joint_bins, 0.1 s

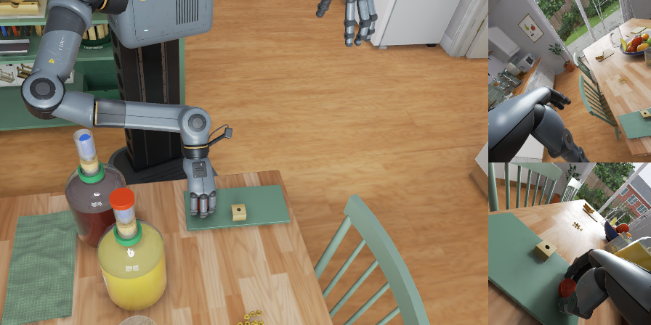R joints 48 47 -72 109 23 -82 93, 572 -107 27, -1 -3 -100, 96 -29 0, 35, tips 16 20 123, 26 71 124, 6 73 125, -14 66 121. L joints 94 76 -51 89 -95 93 -146, 565 199 473, 0 0 -100, -100 0 0, 96, tips 17 13 122, 29 -106 123, 6 -107 125, -18 -107 121. Torso joints 587. Camera 1181 -431 939, -55 39 -73, 49 87 9

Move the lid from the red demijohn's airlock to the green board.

128 128 128 127 128 129 128 54 128 128 128 128 128 128 128 128 128 128 128 128 128 128 128 128 128 128 128 255 128 128 128 128 128 128 128 128 128 128 128 128 128
